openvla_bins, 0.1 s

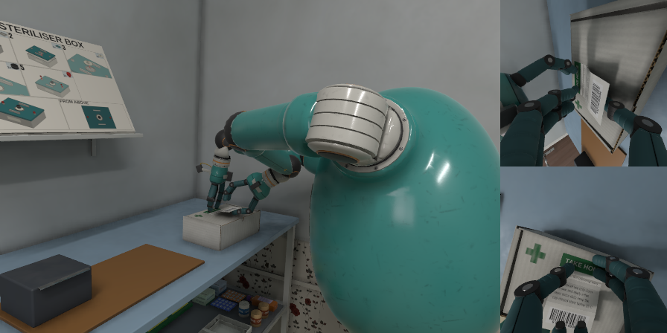R -131 136 1149, -22 95 22, 18 -19 97, 26, tips 0 -22 145, 12 21 147, -12 21 147. L -63 122 1110, -79 53 31, 48 85 -22, 37, tips 0 33 146, 12 -21 146, -12 -21 147. Base. Camera 398, 5 -99 -14

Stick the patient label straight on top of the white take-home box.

128 128 128 128 128 128 59 128 128 128 128 128 128 128 128 128 128 128 128 128 128 128 74 128 128 128 128 128 128 128 128 128 128 128 128
